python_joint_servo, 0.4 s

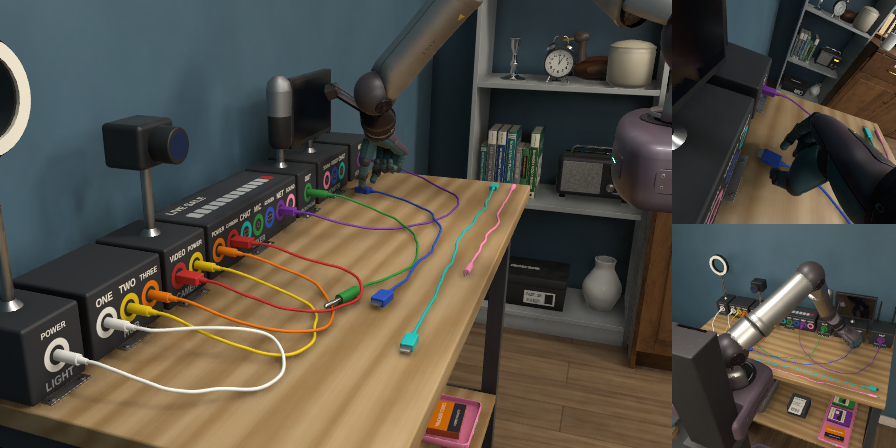R joints 32 65 18 79 95 -47 -32, 605 -310 830, 28 -6 -96, -20 -98 0, 17, tips 15 24 124, 15 69 125, 7 43 74, -10 40 66, -21 39 60. Torso joints 727. Base. Camera 184 998 1196, 33 -89 -32, -94 -35 0
arm.servo_j([0.565, 1.129, 0.323, 1.384, 1.657, -0.827, -0.560])
arm.gripper.move(0.017)
arm.move_thumb(0.015, 0.024, 0.124)
arm.move_index(0.015, 0.069, 0.125)
arm.move_middle(0.007, 0.043, 0.074)
arm.move_ring(-0.010, 0.040, 0.066)
arm.move_little(-0.021, 0.039, 0.060)
torso.move(0.727)
base.move(0.000, 0.000, 0.000)

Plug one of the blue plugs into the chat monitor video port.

arm.servo_j([0.554, 1.175, 0.312, 1.349, 1.641, -0.820, -0.544])
arm.move_thumb(0.016, 0.024, 0.124)
